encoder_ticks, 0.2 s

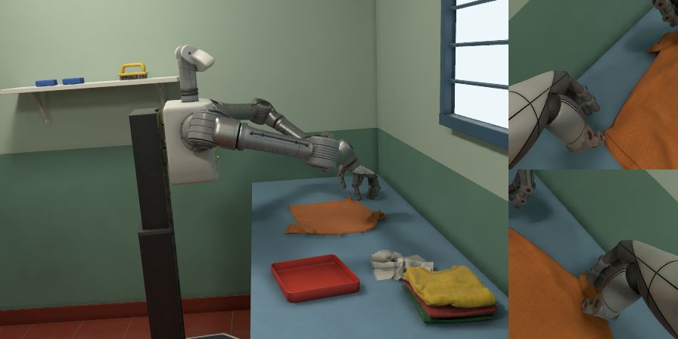R joints 73 23 -85 83 39 -62 79, 724 61 894, -1 0 -100, 98 19 -1, 28, tips 15 28 134, 25 73 136, 7 72 135, -12 74 131. L joints 70 61 -95 90 57 -28 48, 745 301 880, -1 0 -100, -94 34 1, 35, tips 14 -25 134, 25 -76 135, 6 -77 135, -11 -77 131. Torso joints 763. Base. Camera 42 -1830 1482, 12 97 -22, 99 -14 -7
2877,2309,1079,2992,2496,1340,2949,28,15,28,134,25,73,136,7,72,135,-12,74,131,2840,2737,967,3069,2691,1727,2594,35,14,-25,134,25,-76,135,6,-77,135,-11,-77,131,763,0,0,2048

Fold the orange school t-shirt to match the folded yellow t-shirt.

2869,2285,1088,2916,2497,1327,2978,28,15,28,134,25,72,136,7,72,135,-12,74,131,2808,2721,1006,3064,2609,1660,2718,36,14,-25,134,25,-76,136,6,-77,135,-11,-77,131,763,0,0,2048
